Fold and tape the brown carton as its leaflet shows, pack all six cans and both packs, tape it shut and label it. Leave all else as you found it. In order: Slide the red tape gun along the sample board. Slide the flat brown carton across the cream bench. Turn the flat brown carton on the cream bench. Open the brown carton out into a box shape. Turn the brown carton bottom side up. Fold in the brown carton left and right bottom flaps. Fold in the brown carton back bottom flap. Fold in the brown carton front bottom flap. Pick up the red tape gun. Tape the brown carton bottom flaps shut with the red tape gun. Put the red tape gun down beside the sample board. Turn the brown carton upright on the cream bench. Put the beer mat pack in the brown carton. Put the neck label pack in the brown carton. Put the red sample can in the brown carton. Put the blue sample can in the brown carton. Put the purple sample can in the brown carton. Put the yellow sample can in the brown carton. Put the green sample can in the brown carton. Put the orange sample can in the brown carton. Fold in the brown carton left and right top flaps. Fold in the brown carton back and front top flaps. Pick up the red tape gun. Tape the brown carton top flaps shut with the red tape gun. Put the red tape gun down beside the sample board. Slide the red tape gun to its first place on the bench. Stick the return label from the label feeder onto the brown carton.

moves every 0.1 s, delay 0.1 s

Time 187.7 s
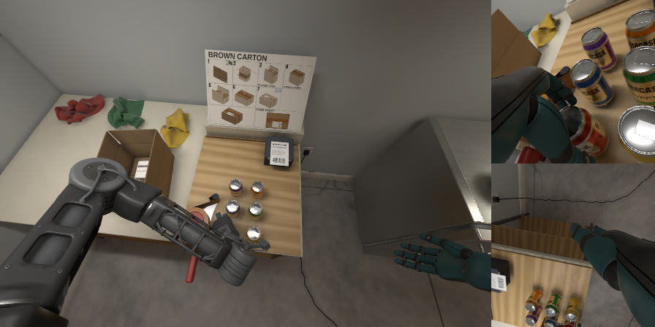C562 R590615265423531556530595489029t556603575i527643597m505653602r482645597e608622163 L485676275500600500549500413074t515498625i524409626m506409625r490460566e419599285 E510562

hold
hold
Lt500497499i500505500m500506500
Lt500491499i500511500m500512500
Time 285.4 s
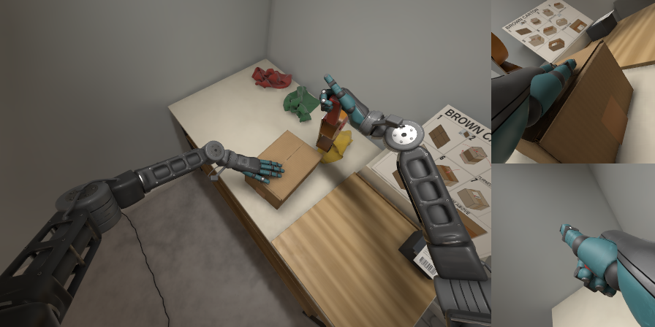C562 R546596356405525517512479597000t566595580i522545575m505544573r488546575e603613238 L510678328535594499407535508029t556396575i527357597m504347601r482355598e410610276 E510562

R499492534502506506500r500500496
R499495516 Lm498522519
R499499503501502499500
Rr500500496
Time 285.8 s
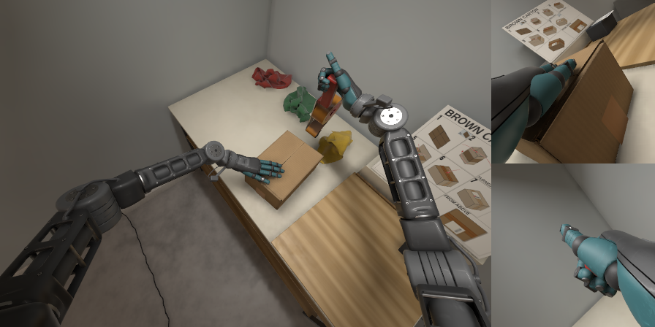C562 R546594366404518522518479596000t566595580i522545575m505544573r488546575e597613244 L510678328535594499407535508029t556396575i527357597m504346601r482355598e410610276 E510562

Rm500500495 Li498506507
R501504501500499499500
R506511503497498501500r500500496
R510518506494497503500 Li498506506
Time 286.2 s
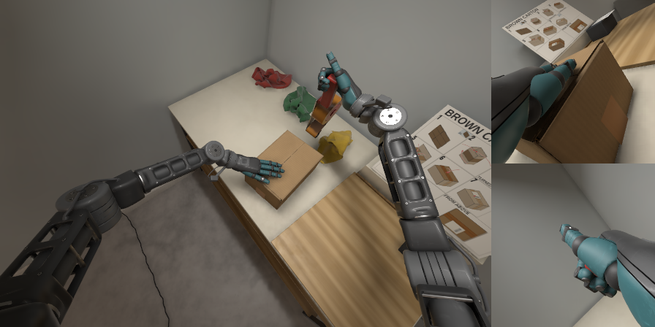C562 R546595366404517521518480596000t566595580i522545575m505543572r489545574e596613245 L510678328535594499407535508030t556396575i527356597m504346601r482355598e410610276 E510562

R512524508492497505500
R510527507492497506500
R507527505493498506500r500500496 L494515498
R503521501493499506500 Lr501504503
